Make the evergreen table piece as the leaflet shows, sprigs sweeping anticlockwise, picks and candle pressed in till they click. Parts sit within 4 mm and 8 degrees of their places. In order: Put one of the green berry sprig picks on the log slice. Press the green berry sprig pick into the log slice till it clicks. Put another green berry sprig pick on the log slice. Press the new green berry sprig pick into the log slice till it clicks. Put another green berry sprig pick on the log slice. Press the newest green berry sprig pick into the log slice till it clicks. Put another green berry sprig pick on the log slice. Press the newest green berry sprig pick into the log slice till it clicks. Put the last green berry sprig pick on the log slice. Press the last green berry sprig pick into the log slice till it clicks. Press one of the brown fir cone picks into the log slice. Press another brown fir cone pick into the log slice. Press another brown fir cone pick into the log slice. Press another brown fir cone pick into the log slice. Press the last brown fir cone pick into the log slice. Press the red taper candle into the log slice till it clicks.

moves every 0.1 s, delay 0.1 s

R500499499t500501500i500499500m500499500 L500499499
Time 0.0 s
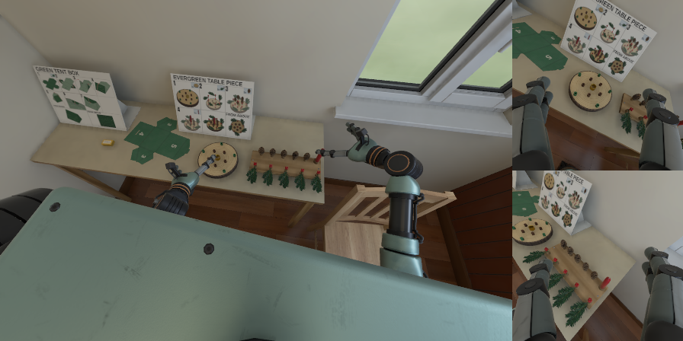C563 R574640351457551575578479559126t500425646i512574647m488574647e584627231 L446653332499550587593469519126t500575645i512426647m488426647e419612208

R503501495499500500500t500509500i500491500m500491500 L500497504501499500500
R507504489498500499500t500512500i500488500m500488500 L501493512502497499500
R513508481496500498500t500511500i500489500m500489500 L502487522503495497500
R519512474494501497500t500508499i500490499m500490499 L503481533504494496500
R522514470492501496500t500506500i500489500m500489500 L505477538505493496500
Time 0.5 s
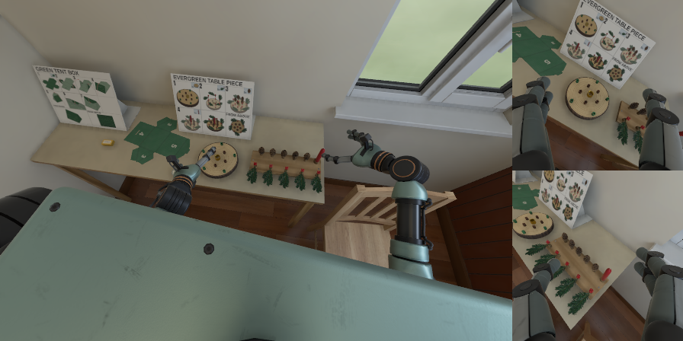C563 R579643345458555572577480560106t500438646i512561647m488561647e588626227 L447649340496547588591465522126t500575645i512426647m488426647e422616212

R523515469491501496500t500506500i500489500m500489500 L506473541506492495500
R525516467490501495500t500506500i500488500m500488500 L506471538506492494500
R526516465488501494500t500507500i500489500m500489500 L506473532504494495500
R526517462487501494500t500508500i500489500m500489500 L505477524503496496500
R526517462486502494500t500508500i500488500m500488500 L503484515503497497500
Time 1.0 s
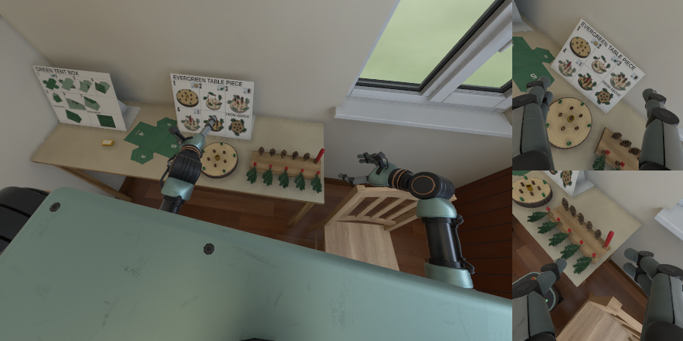C563 R592653327466572561577485562080t500447646i512544647m488544647e602619214 L450635361489539591584455530126t500575645i512426647m488426647e433626230

R526517463486502493500t500509500i500488500m500488500 L501492506
R527518462485502493500t500509500i500488500m500488500 L499496502
R526518463485502493500t500509500i500488500m500488500
R527518463485503493500t500511500i500487500m500487500
R527518464485503493500t500512500i500494500m500494500 L499500499
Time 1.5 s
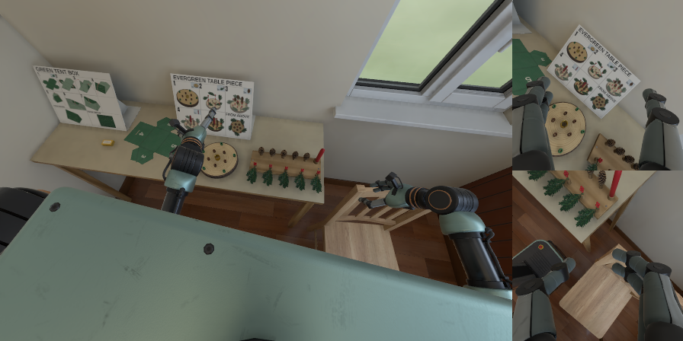C563 R608663307478589540578492562049t500460646i512527647m488527647e614608205 L450632364487538592583453531126t500575645i512426647m488426647e436628236

R527519463485503493500t500512500i500495500m500495500
R526518463486503493500t500513500
R526518463487503493500t500504499i500494499m500494499
R526518463488503494500t500515495i500487496m500487496
R527518462488503494500t500505499i500497499m500497499
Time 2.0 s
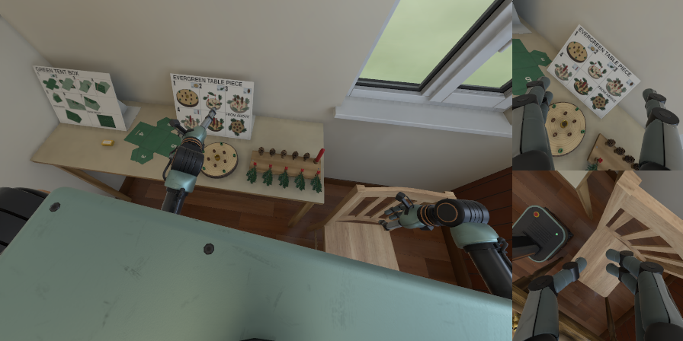C563 R623674286491598516581498559025t500476645i512518647m488518647e619601200 L450632364487538592583453531126t500575645i512426647m488426647e436628236

R525517465490502494500t500513497i500494498m500494498
R522515470492501495500t500497502i500507502m500507502
R516511477494501497500
R508505486
R503502494499501499500
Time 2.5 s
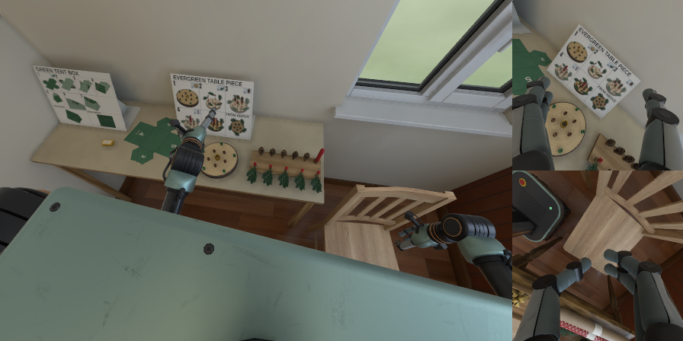C563 R635683270499600501583500556019t500481645i512518646m488518646e621597197 L450632364487538592583453531126t500575645i512426647m488426647e436628236

R500500498
hold
hold
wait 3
R498498499 L498499498
hold
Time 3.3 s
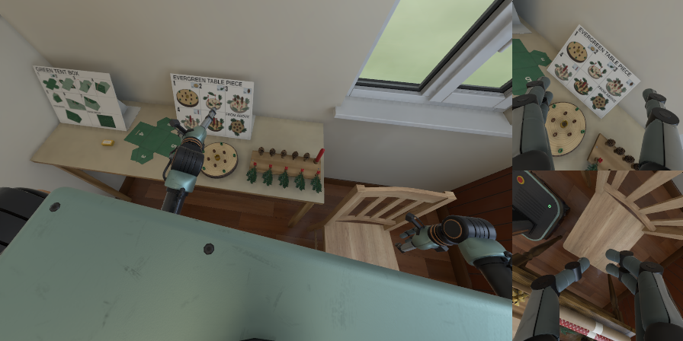C563 R636683269500600500583500556022t500480645i512519647m488519647e622596196 L450632364487538592583453531126t500575645i512426647m488426647e436628236

R499498499 L498499499
hold
hold
B500501501
B502506507
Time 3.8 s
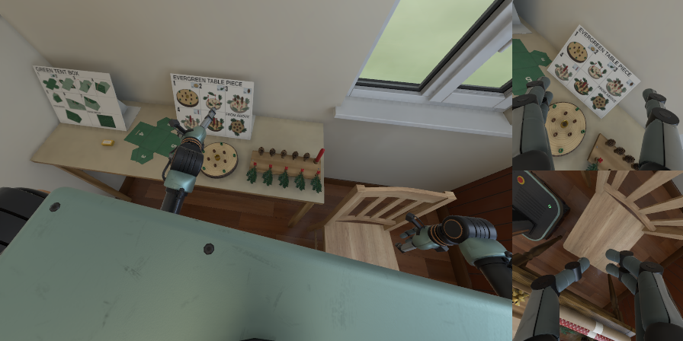C563 R636683269500600500583500556022t500480645i512519647m488519647e622596196 L450632364487538592583453531126t500575645i512426647m488426647e435628236

B506515519
B509526532
B512536544
B515544553
B517552562
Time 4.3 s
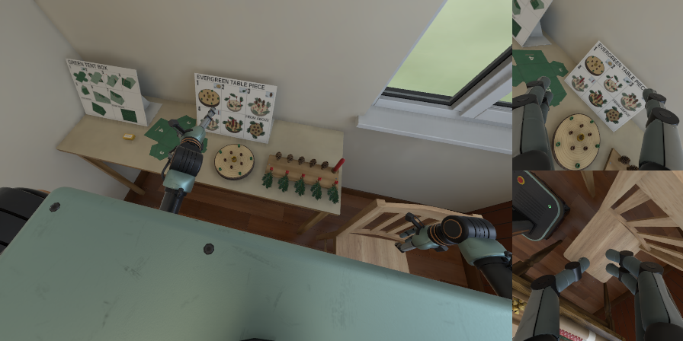C563 R634683270500600500583500556022t500480645i512519647m488519647e622596193 L449632364487538592583453531126t500575645i512426647m488426647e435628237

B518556568
B518559572
B518561576
B518562576
B518558571
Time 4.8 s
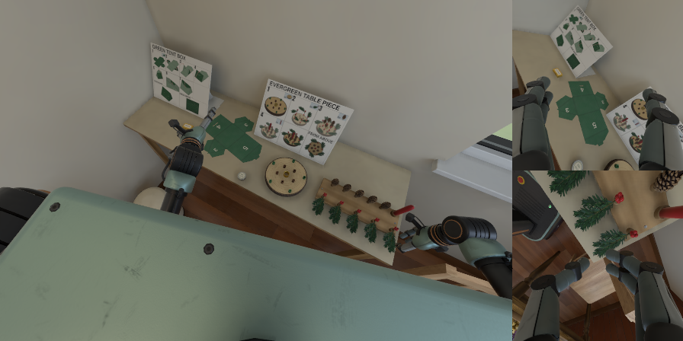C563 R635683269500600500583500556022t500480645i512519647m488519647e623596191 L450632363487538592583453531126t500575645i512426647m488426647e437628235

B517557569
B515549560
B514542553
B512533542
B508524530
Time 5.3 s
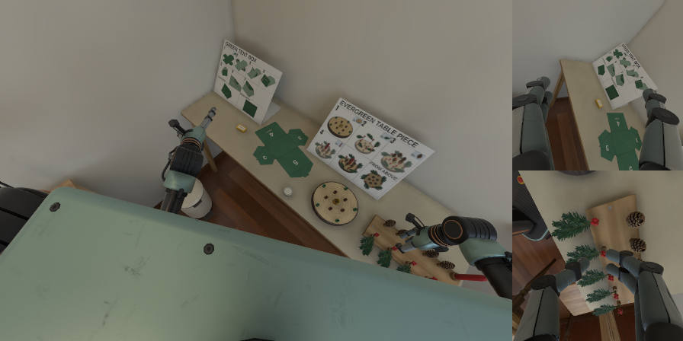C563 R636682269501600500583500556022t500480645i512519647m488519647e625596192 L450633363488538592582453531126t500575645i512426647m488426647e439628234

B505514518
hold
hold
hold
hold
